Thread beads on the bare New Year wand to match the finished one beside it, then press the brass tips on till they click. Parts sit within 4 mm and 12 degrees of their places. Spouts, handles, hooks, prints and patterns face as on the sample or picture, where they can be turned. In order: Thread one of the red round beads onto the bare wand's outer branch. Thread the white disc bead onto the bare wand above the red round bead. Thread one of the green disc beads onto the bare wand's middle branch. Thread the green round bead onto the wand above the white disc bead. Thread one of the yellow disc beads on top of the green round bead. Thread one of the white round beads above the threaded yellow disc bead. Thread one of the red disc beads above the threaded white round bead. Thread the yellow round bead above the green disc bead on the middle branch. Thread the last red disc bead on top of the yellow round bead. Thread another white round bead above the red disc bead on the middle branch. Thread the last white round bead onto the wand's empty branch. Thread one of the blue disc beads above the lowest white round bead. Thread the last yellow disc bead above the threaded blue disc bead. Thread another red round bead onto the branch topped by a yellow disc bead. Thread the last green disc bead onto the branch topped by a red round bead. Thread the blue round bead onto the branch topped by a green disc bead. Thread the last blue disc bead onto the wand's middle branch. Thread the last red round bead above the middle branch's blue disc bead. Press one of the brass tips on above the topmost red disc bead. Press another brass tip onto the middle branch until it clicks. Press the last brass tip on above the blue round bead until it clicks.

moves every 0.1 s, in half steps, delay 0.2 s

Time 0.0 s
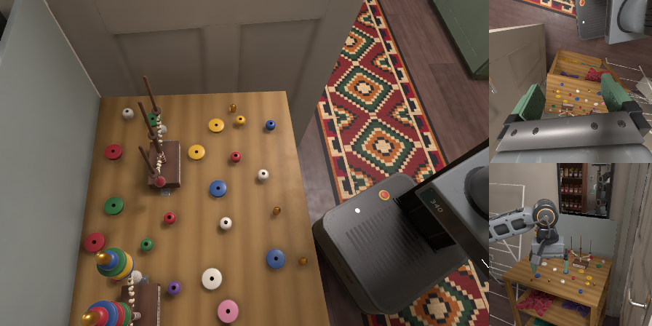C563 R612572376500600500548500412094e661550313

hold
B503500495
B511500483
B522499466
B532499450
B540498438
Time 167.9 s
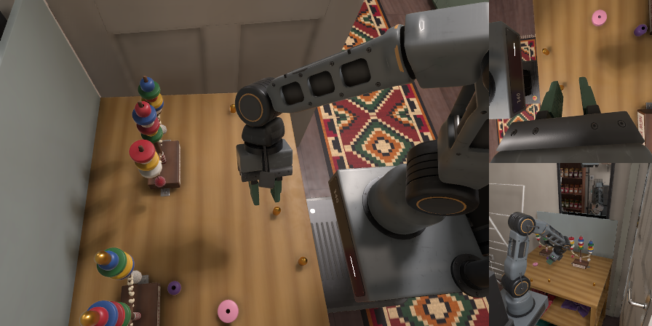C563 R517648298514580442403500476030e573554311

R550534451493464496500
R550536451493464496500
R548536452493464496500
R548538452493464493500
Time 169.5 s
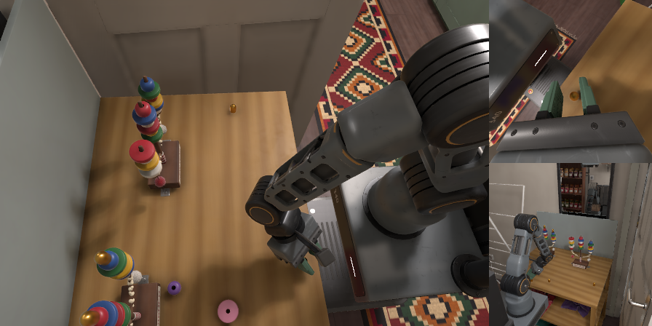C563 R542671273554571454436500424030e555562301

R499528499
R500520500
R500514500
hold
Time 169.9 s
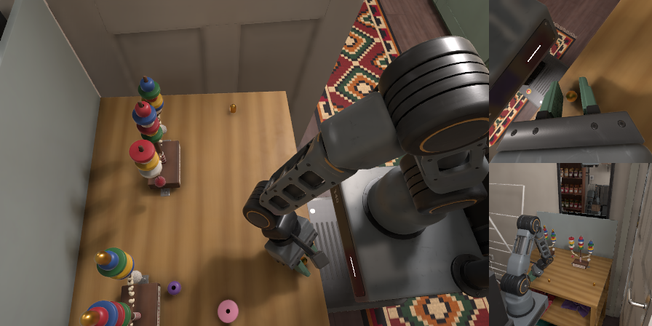C563 R541677273554570454435500424030e550565300

R500502500
R500500500500500500470
hold
hold
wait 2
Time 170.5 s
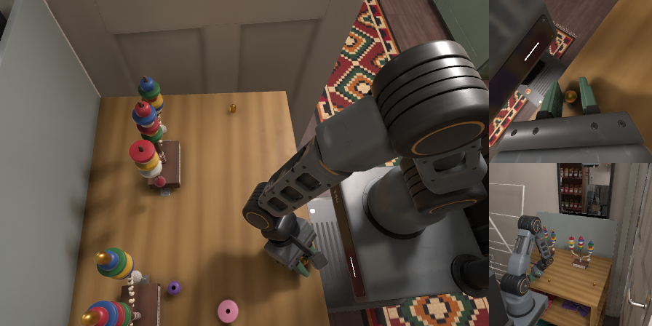C563 R541678273554571454435500424030e550566300

hold
hold
hold
hold
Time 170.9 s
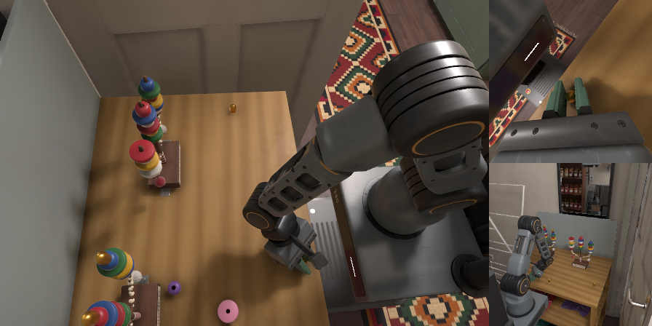C563 R541678273554571454435500424017e550566300

hold
R496482502500502500500
R489464506500508500500
R474448516500520500500
R458442524500530500500
R448444528500534500500
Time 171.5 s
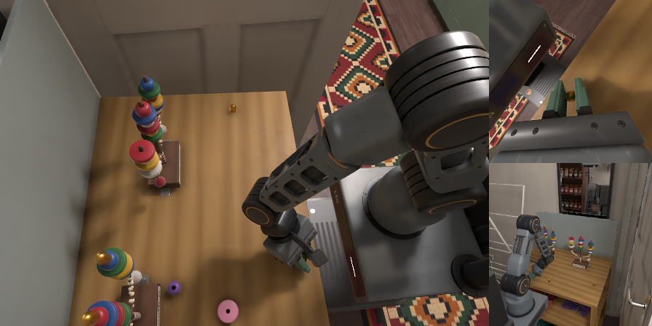C563 R539672275551571451430500428017e555562302

R447450527500536500500
R444454527500538500500
R446454528500538500500
R447456530500536500500
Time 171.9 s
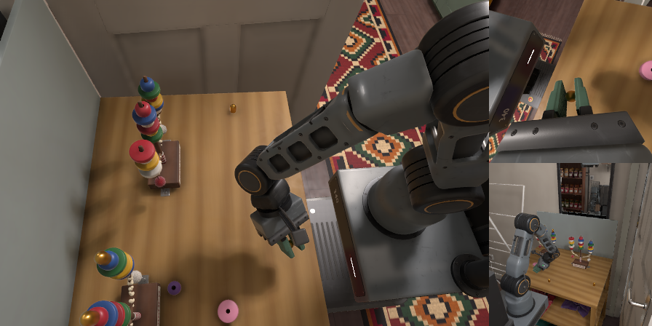C563 R528661281536571439414500449017e562558308

R447458530500536500500
R446460528500536500500
R444460530500536500500
R444460530499536501500
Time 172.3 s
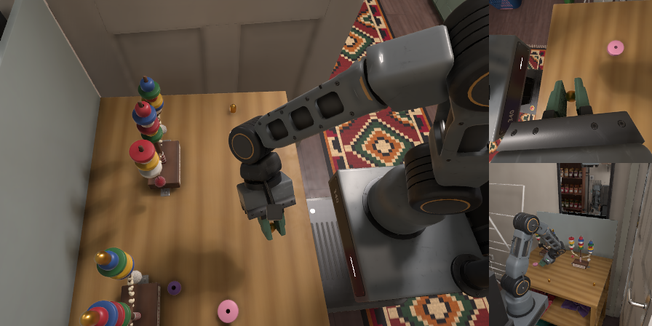C563 R516652287519571432404500473017e566556311

R446460531500538500500
R446460531500538500500
R446462531501536501500
R446462531500536500500
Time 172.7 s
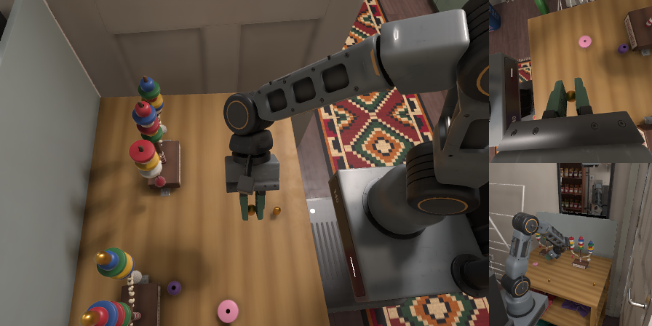C563 R505643294500571429400500500017e569555312

R446460531500538500500
R444460532500538500500
R446462534500538500500
R446462534501536501500
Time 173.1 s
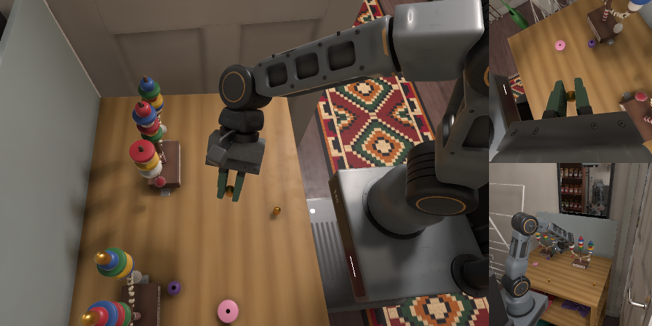C563 R493635301481571432404501527017e571554313

R446460534500536503500
R447460532499536501500
R446462534500538500500
R446462534500538500500
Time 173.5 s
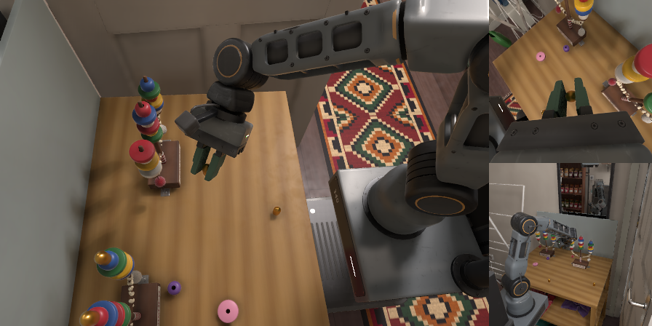C563 R482626308464570439414500551017e572554314

R447462535500538500500
R447462535500536500500
R450462532501534501500
R460470525501528501500
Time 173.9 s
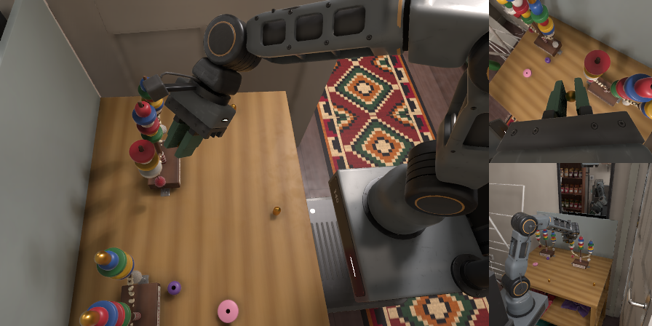C563 R471619316449571451431501572017e572554314

R474478519500520500500
R485488510500510500500
hold
hold
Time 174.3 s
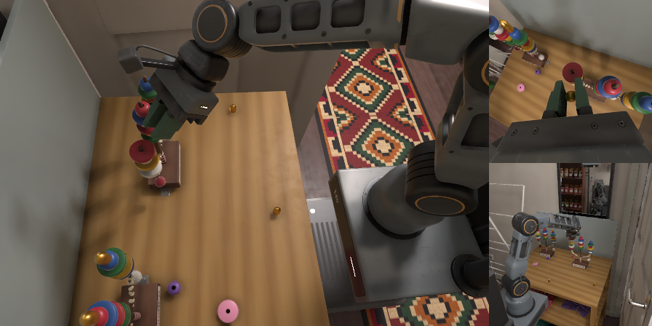C563 R465614320442571459443500582017e571555314

hold
hold
R481500485
R460500470
R454502467
